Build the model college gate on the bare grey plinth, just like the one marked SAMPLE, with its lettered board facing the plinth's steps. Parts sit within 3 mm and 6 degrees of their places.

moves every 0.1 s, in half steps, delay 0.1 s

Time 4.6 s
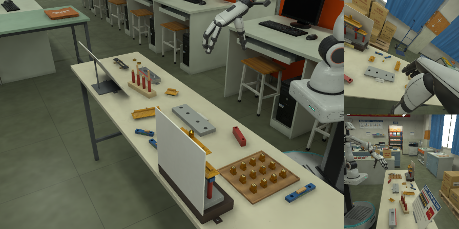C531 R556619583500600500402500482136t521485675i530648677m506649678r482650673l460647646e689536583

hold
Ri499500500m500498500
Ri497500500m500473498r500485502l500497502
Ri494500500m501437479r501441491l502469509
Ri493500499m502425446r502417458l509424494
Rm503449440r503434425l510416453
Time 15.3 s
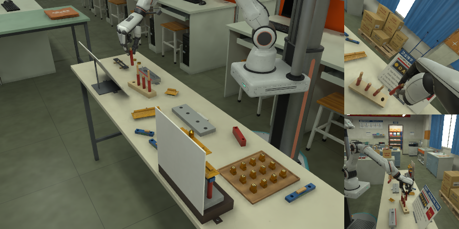C531 R442641647496600496423495436001t521550676i523582678m509564589r485561580l469559572e563551656

R561452436501490498500
R570474426501490498500
R574494423498488499500
R574502423498488499500
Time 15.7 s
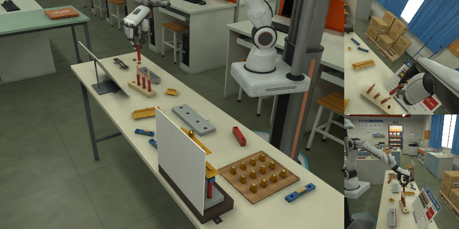C531 R455632633496600497428495431001t521550676i523582678m509565589r485561580l469559572e575544651

R571510424499488497500
R572514422499488497500
R571518424498488499500
R573522425498488499500
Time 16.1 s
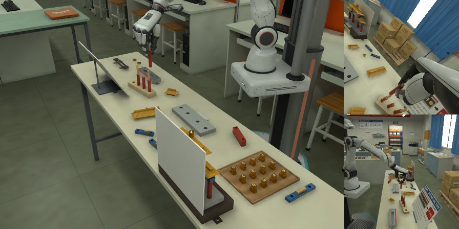C531 R470635616496600496434494425001t521550676i523582678m509565589r485561580l469559572e587539647

R572528427498490499500
R570530426498490499500
R567532429498490499500
R564538433498490499500
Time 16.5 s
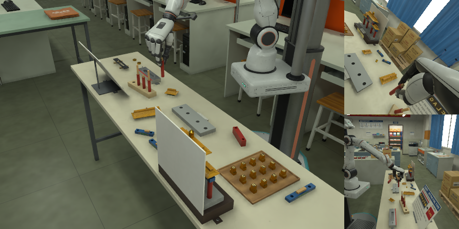C531 R486641600496600496441494420001t521550676i523582678m509564589r485561580l469559572e597537644

R564544435498490499500
R561550436496490499500
R554554444496490499500
R544558456498492499500t502511497
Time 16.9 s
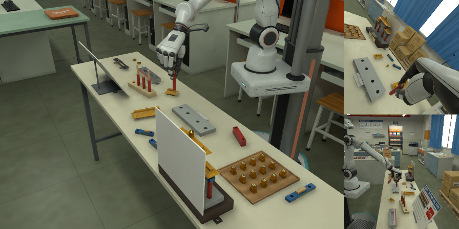C531 R500652585497600495447494416001t521550676i523582678m509564589r485561580l469559572e600536643

R531558468
R519554481497498501500
R508544494497498501500
R504532501
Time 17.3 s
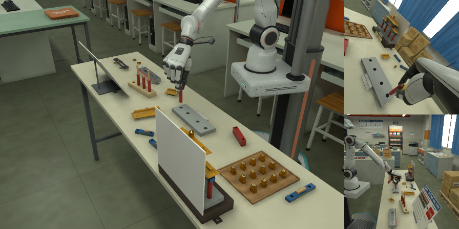C531 R506665578497600495450494414001t522550676i523582678m509564589r485561580l469559572e596537640

R499518502
hold
hold
hold
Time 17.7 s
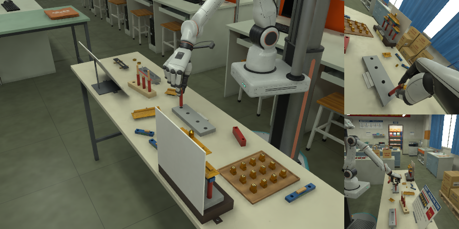C531 R506668578497600494450493414001t522550676i523582678m509564589r485561580l469559572e593538639

R502498501
R502502501
R501508503
R501510504
R501508503
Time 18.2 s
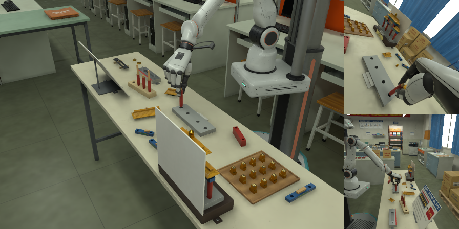C531 R506669578497600494450493414001t522550676i523582678m509564589r485561580l469559572e592538639

R501508503
R502506501
R499504502
R501504503
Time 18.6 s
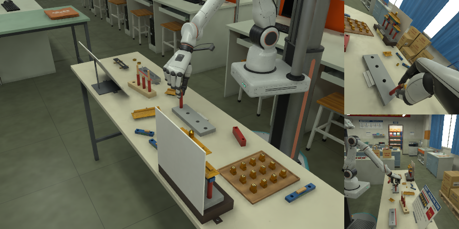C531 R506671578497600494450493414001t522550676i523582678m509564589r485561580l469559572e591539638

hold
R502500501
hold
hold
hold
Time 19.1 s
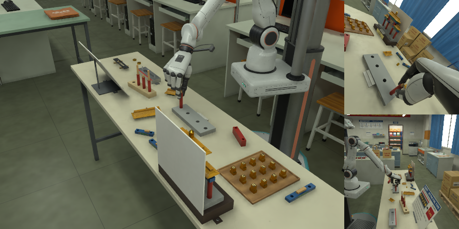C531 R506672579497600494450493414001t522550676i523582678m509564589r485561580l469559572e590539638

R502504501
R501512503
R501514503
R500510500
R500504500
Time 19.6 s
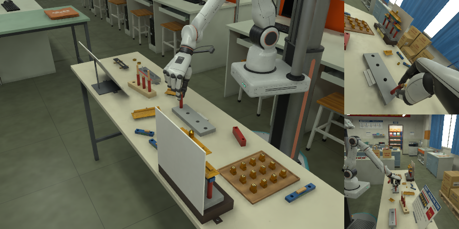C531 R506674579497600494450493414001t522550676i523582678m509564589r485561580l469559572e589539638

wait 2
Rt501506498i501495498
Rt499500500i500499500
Rt500499500i500501500
Rt500498500i500501500
Rt501498500i500502500
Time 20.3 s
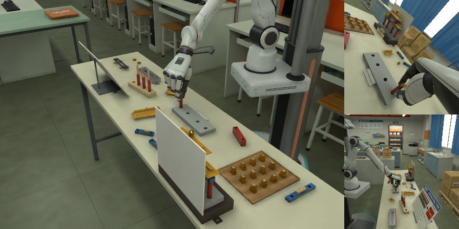C531 R506675578497600494450493414004t521549677i523584678m509564589r485561580l469559572e588539638

Rt500498500i499503500
Rt500492500i499508500m500498506r500499502l501498503
Rt500489500i499511500m500499505r500497509l501496505
Rm499498510r500499507l501498507
Rt500496500m499500506r500499503
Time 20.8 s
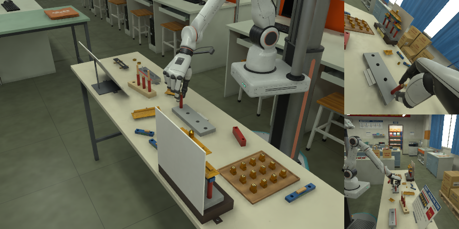C531 R506675578497600494450493414015t521540677i522592678m510563593r486559584l469557576e588539638

Rm500501506r500500503l501500502
Rm500500503l500500502
R501488503m500500503r500500503l500500502
R501470503m500500503r500500503l500500502
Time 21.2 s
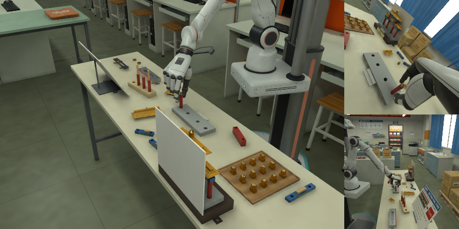C531 R506675578497600494450493414022t521536677i522597678m509563601r486558589l469556581e588539638

R495452509m500500503r500500503l501500502
R482440522500504500500r500499502l501500502
R464440541501508498500m500500502r500499502l501500502
R447448558501510498500
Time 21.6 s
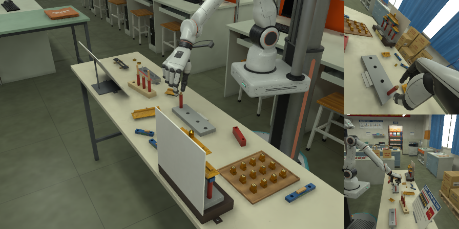C531 R504666580496600494449493414021t521536677i522597678m509562604r486558593l470556583e594538640

R440458569501510498500
R434462573501512498500
R434468573501512498500
R434472573501512498500
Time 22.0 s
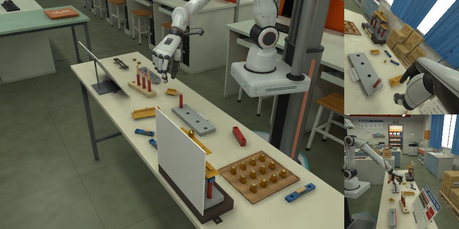C531 R491656594497600494442493419021t521536677i522597678m509562605r486557594l470556585e593538643

R431472576503512499500
R434476573503512499500
R434478573502512501500
R433480575502512501500
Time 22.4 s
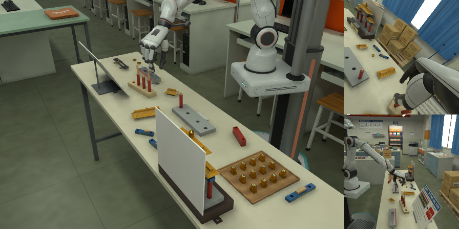C531 R474649612498600494434494425021t521536677i522597678m509562605r486557594l470556585e584540646

R434482573500514500500
R431484574500514500500
R438492568502512501500
R444498562502510501500
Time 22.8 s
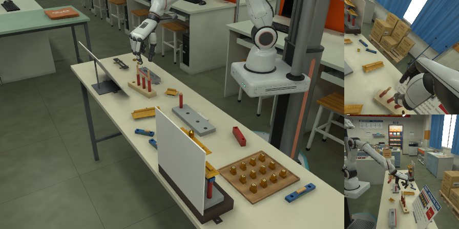C531 R461646626499600494428495431021t521536677i522597678m509562605r486557594l470556585e577543649

R457506549502508501500
R469518536501506503500
R483526520501504503500
R495526509
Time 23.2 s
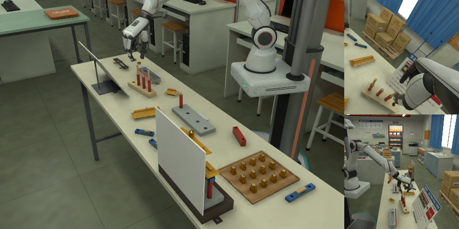C531 R450648638499600494424495435021t521536677i522597678m509562605r486557594l470556585e568548653

R502516501
hold
R503500499
hold
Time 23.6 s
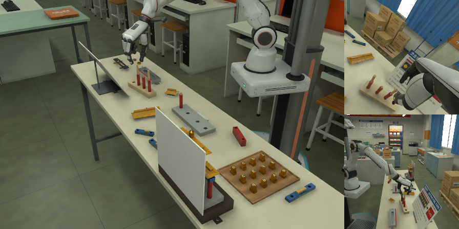C531 R449652639498600495423495436021t521536677i522597678m509562605r486557594l470556585e567549653

hold
R500518500
R500540500
R503562499
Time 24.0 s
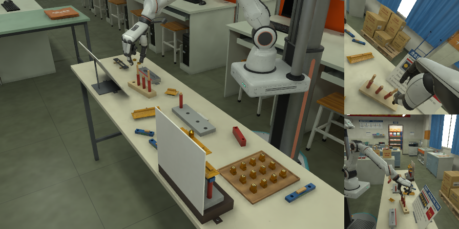C531 R449657639498600495423495436021t521536677i522597678m509562605r486557594l470556585e565550654

R503568499
R503566499
R502554501
R502538501
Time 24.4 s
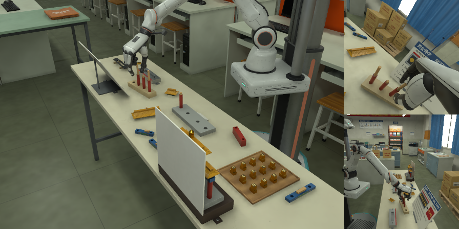C531 R449669638499600495423496436021t521536677i522597678m509562605r486557594l470556585e560553654

R502524501
R502510501
hold
hold
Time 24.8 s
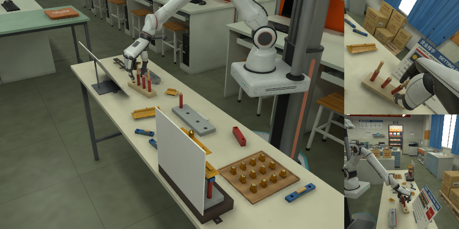C531 R449674639498600495423495436021t521536677i522597678m509562605r486557594l470556585e558555655

R502498501t500503500i500497500
Rt500505500i500495500
Ri500495500
Rt500504500i500494500
Rt500504500i500494500
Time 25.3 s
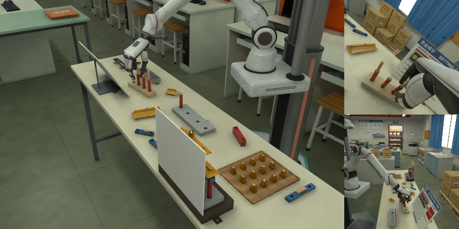C531 R449674639498600495423495436015t522541677i522592678m509562605r486557594l470556585e558555655

Rt500504500i500494500
Rt499504500i500494500
Rt500504500i501494500
Rt500504500i501494500
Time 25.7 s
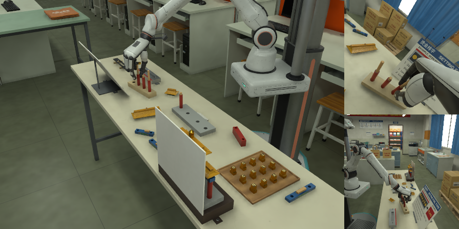C531 R449674639498600495423495436005t521546677i522584679m509562605r486557594l470556585e558555655

Rt500504500i501494500
Rt500503499i500496498r500500499
Rt501507498i501492497m500500496r500500497l500500497
Rt501512496i502489495m500499495r500500496l501500496
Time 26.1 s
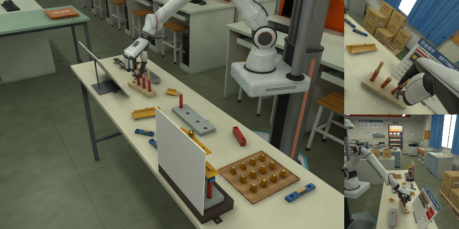C531 R449674639498600495423495436003t521547677i523581679m509562605r486557594l470556585e558555655

Ri502489496m500500495r500500496l501501496
R502496501t501512496i502488496m500500495r500500496l501501496
R502486501t501512497m500500496r500500496
R503476499m500500496r500501496l500501497
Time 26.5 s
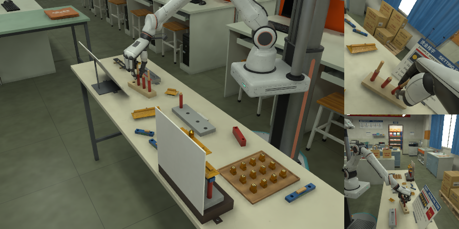C531 R449674639498600495423495436001t522548676i523580678m509562599r486557589l470557579e558555655

R503466499m500500496r500501496l500501497
R502464501
R502470501m500500496r500501496l500501497
R502480501
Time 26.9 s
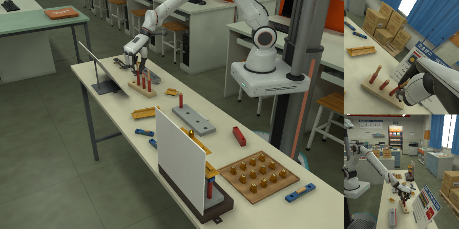C531 R449668639498600495423495436001t522548676i523580678m509562594r486558584l470558576e561553654

R502490501m500501496r500501497l500501498
Rr499502498l500501498
hold
R500498500
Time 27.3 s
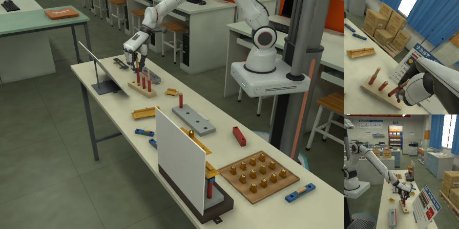C531 R449665639498600495423495436002t522548676i523580678m509564590r486560580l469560572e562552654

R500494500
R502478501
R504456499
R505432497
